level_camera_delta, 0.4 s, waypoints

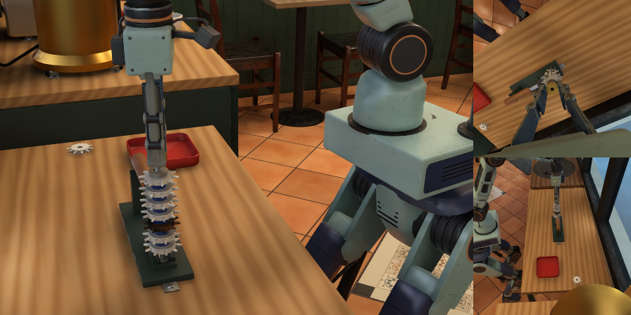R -117 378 853, 0 100 0, 5 0 -100, 27. Base. Camera 592, 0 42 91, 100 0 0

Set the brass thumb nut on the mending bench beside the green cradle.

R499484499500501500473 B500500500
